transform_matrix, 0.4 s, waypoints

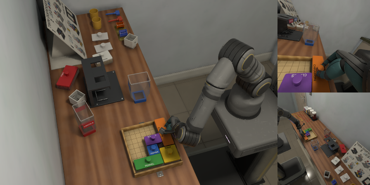R 405 -3 911, 38 -26 -89, -53 -84 2, 5, tips 13 26 105, 13 50 106, 6 37 56. Base. Camera 696 618 1962, -18 -62 -77, -96 28 -1
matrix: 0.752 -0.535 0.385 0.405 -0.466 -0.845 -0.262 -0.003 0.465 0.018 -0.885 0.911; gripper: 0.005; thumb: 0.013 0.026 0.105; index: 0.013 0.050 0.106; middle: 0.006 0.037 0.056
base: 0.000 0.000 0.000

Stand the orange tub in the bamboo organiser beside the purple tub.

matrix: 0.752 -0.535 0.385 0.404 -0.467 -0.845 -0.262 -0.003 0.465 0.018 -0.885 0.910; gripper: 0.007; thumb: 0.013 0.024 0.105; index: 0.013 0.051 0.106; middle: 0.005 0.037 0.056
